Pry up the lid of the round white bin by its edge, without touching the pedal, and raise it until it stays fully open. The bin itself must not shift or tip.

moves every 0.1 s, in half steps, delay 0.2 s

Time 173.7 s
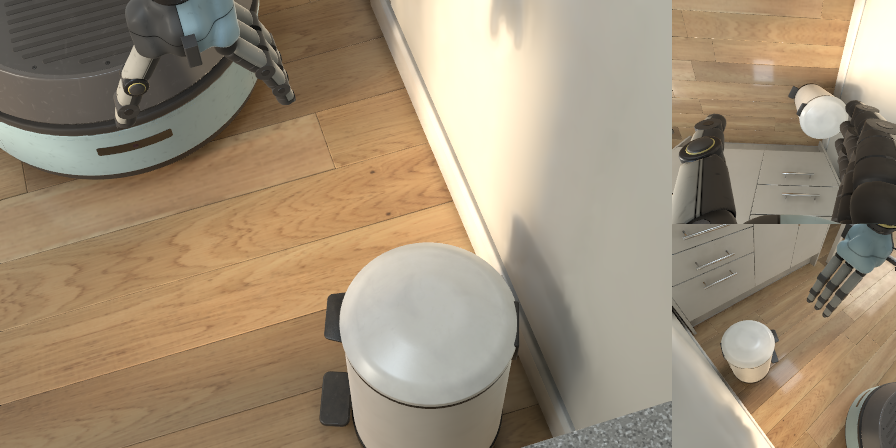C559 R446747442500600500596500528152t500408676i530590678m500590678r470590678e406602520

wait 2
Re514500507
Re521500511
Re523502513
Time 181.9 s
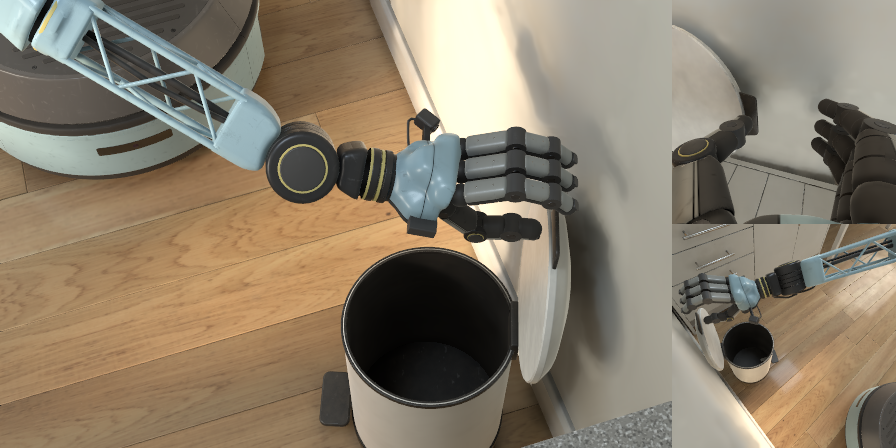C559 R538766413597524491524403497091t500442676i530556678m500556678r470556678e377697467

R413432507500498500500e418428503
R430438506e436436506
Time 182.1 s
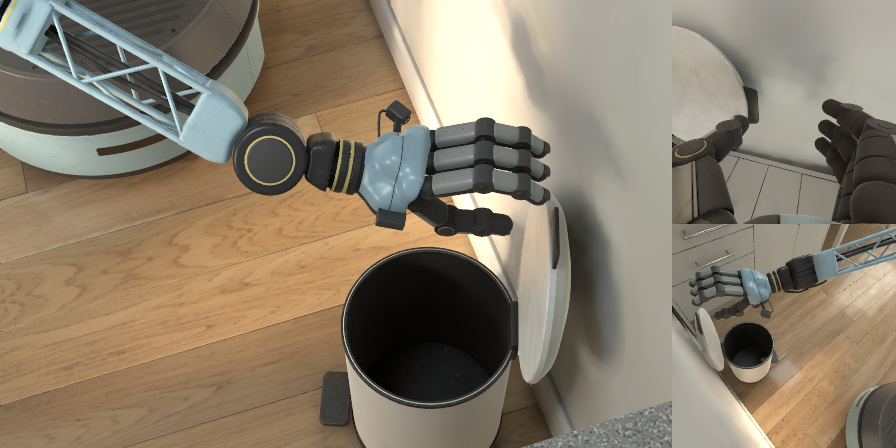C559 R531762413597524491524403497097t500439676i530559678m500559678r470559678e371694466

R448450503e456446508
R472474502
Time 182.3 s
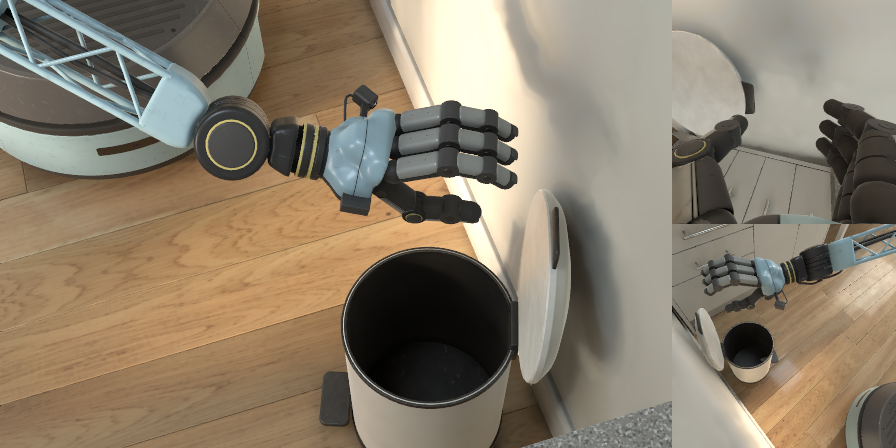C559 R520753414597524491524403498099t500438676i530560678m500560678r470560678e359685467

hold
R500500500
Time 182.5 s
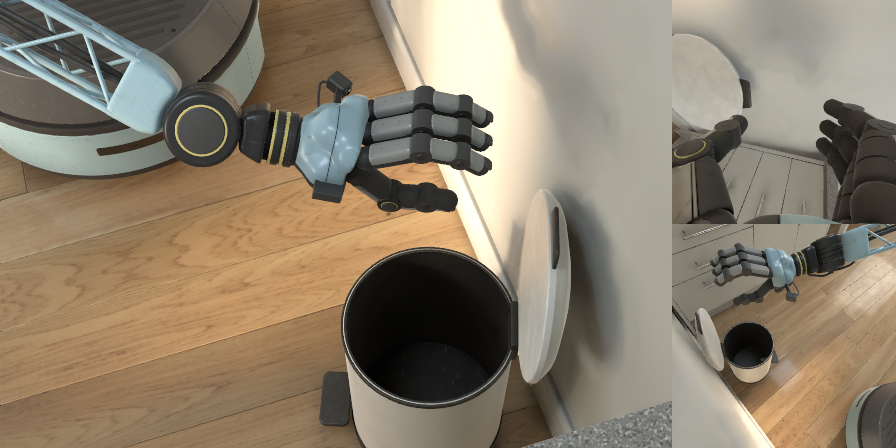C559 R516750415597524491524403498099t500438676i530560678m500560678r470560678e356682467

hold
hold
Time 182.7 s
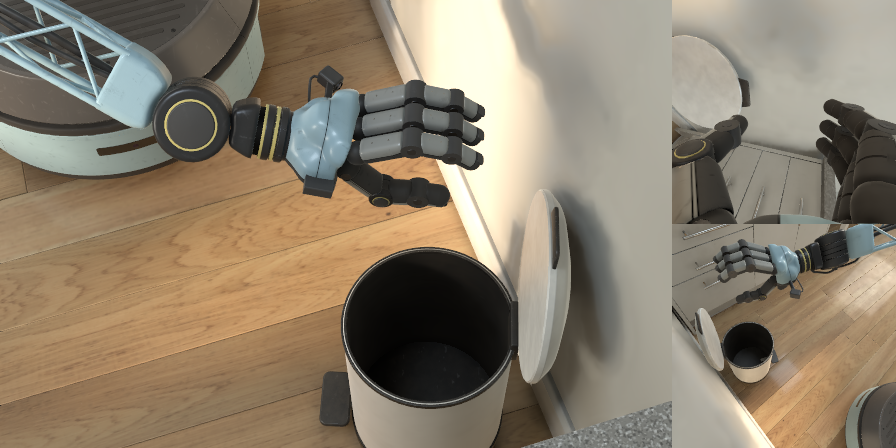C559 R515748415597524491524403498099t500438676i530560678m500560678r470560678e356681468

hold
hold
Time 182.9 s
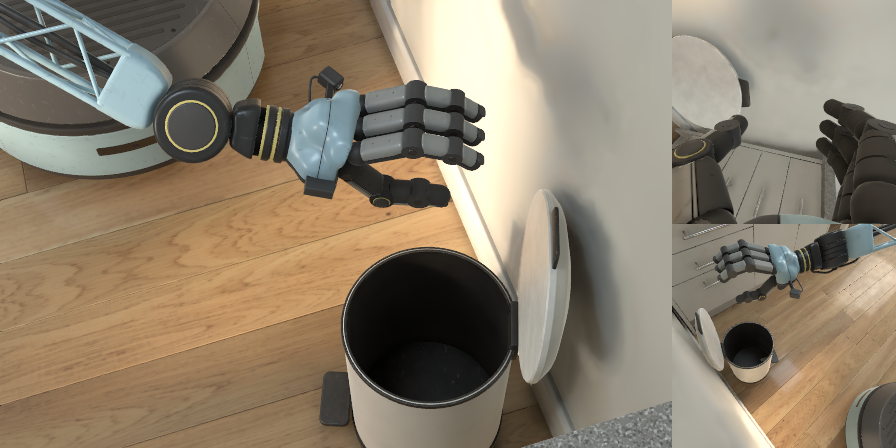C559 R515748415597524491524403498099t500438676i530560678m500560678r470560678e356681468

hold
R500500500
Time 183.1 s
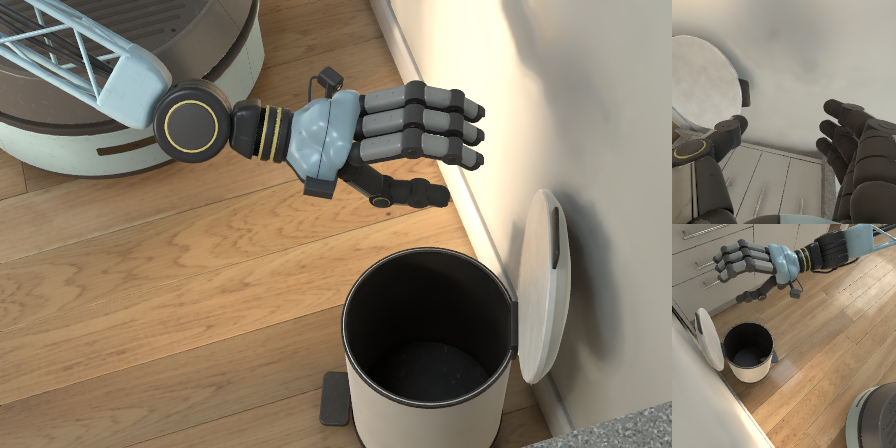C559 R515748415597524491524403498099t500438676i530560678m500560678r470560678e356681468

hold
hold
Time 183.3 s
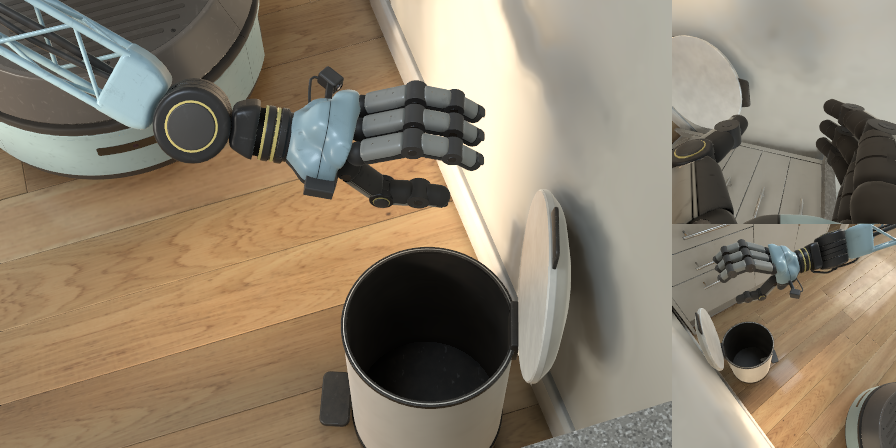C559 R515748415597524491524403498099t500438676i530560678m500560678r470560678e356681468

hold
hold
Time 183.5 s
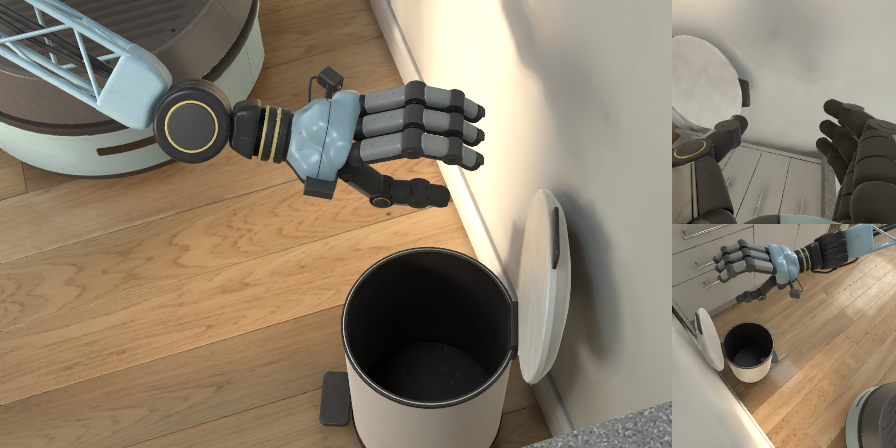C559 R515748415597524491524403498099t500438676i530560678m500560678r470560678e356681468

done
